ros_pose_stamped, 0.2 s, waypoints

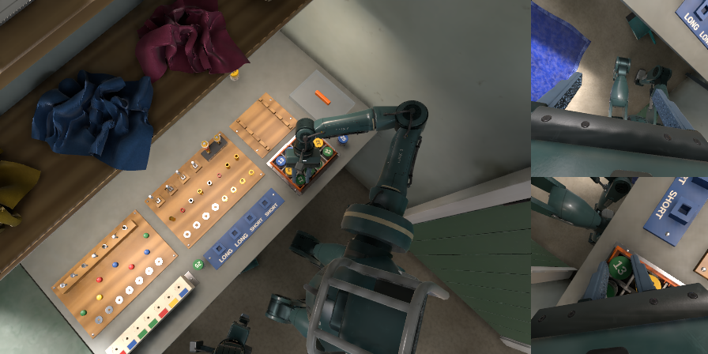R 282 -325 58, -20 50 -84, 93 38 0, 35. L 288 198 230, 0 -1 -100, 0 -100 1, 110. Base. Camera 292 -33 1239, 9 -21 -97, -93 -38 0
right_pose: {position: {x: 0.2821, y: -0.3245, z: 0.0582}, orientation: {x: -0.535, y: -0.796, z: -0.160, w: 0.234}}
right_gripper: {position: 0.0349}
left_pose: {position: {x: 0.2879, y: 0.1985, z: 0.2304}, orientation: {x: 1.000, y: 0.000, z: -0.001, w: 0.003}}
left_gripper: {position: 0.1100}
base: {forward: 0.0000, left: 0.0000, turn_left: 0.000}

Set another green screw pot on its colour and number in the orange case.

right_pose: {position: {x: 0.2821, y: -0.3245, z: 0.0572}, orientation: {x: -0.535, y: -0.796, z: -0.159, w: 0.233}}
right_gripper: {position: 0.0499}
left_pose: {position: {x: 0.2878, y: 0.1986, z: 0.2306}, orientation: {x: 1.000, y: 0.000, z: -0.001, w: 0.003}}
